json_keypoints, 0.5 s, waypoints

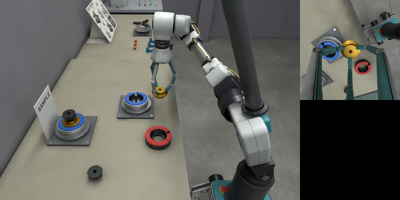R 457 -194 125, 1 0 -100, -53 85 0, 41, tips 0 -26 198, 24 15 199, -22 13 199. Base. Camera 484 613 693, 2 -79 -62, -100 -2 0
{"arm": {"points": [455.4, -194.0, 244.9, 473.0, -219.4, 125.1, 441.1, -167.7, 124.8], "thumb": [0.0, -26.1, 198.0], "index": [24.2, 14.8, 199.2], "middle": [-22.3, 13.0, 198.6]}, "base": [0.0, 0.0, 0.000]}

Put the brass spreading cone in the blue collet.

{"arm": {"points": [484.0, -200.7, 265.4, 503.5, -219.2, 146.3, 475.8, -182.7, 144.9], "thumb": [0.0, 0.7, 189.0], "index": [-11.8, -9.2, 182.2], "middle": [12.7, -4.0, 183.6]}, "base": [0.0, 0.3, 0.000]}
